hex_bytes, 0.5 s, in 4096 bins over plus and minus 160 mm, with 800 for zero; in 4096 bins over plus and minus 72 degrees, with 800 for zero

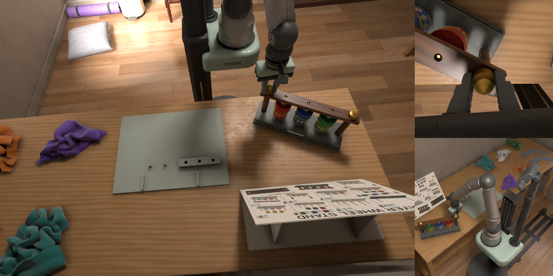R 173 670 539, 0 100 -1, -99 0 -14, 27. Base. Camera 833, -6 88 47, 100 6 0

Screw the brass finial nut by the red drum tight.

8017FA8037FB7FFE43DFB800800800
